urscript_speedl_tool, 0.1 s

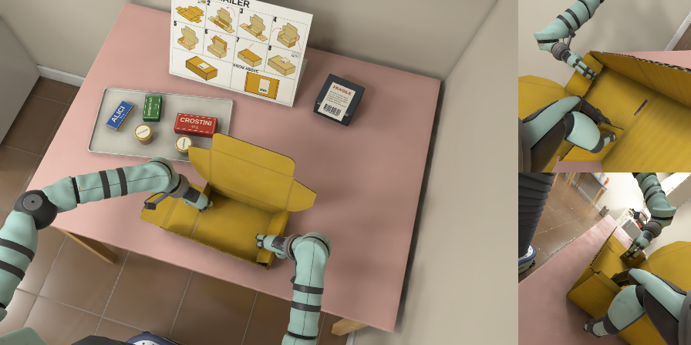R 34 1271 287, -2 100 1, -87 -2 49, 54, tips 13 9 105, 18 75 105, 3 76 105. L -166 1268 417, 5 99 13, -93 0 38, 0, tips 13 -32 103, 17 -41 104, 2 -42 105. Base. Camera 2080, 0 93 38, 100 0 0

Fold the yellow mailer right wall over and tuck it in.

speedl(in_tool([-0.016, -0.020, 0.026, -0.14, 0.01, -0.24]), a=5) # right
rq_move(96) # right
set_thumb([0.000, 0.015, 0.000]) # right
set_index([0.000, 0.000, 0.000]) # right
set_middle([0.001, 0.005, -0.010]) # right
speedl(in_tool([0.000, 0.000, 0.000, 0.00, 0.00, 0.00]), a=5) # left
rq_move(255) # left
set_thumb([0.000, 0.000, 0.000]) # left
set_index([0.000, 0.000, 0.000]) # left
set_middle([0.000, 0.000, 0.000]) # left
set_base([0.000, 0.000, 0.00])
